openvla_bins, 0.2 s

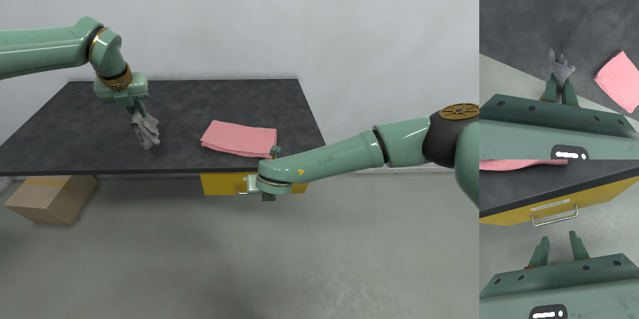R 76 94 637, 0 28 96, 100 -1 1, 40. L -290 -133 582, -6 44 90, 97 -19 16, 11. Base. Head 0 49. Camera 1366, 0 -66 -75

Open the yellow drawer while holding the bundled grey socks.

120 136 156 128 128 128 92 128 128 128 128 128 128 16 128 128 128 128 128
